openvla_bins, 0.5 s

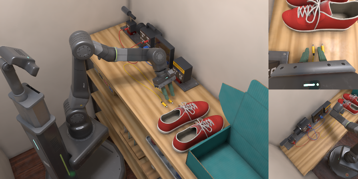R 183 32 1419, 33 87 36, -79 46 -40, 30. Camera 1110, -3 -68 -73

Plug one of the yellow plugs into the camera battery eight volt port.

129 143 143 128 130 128 69
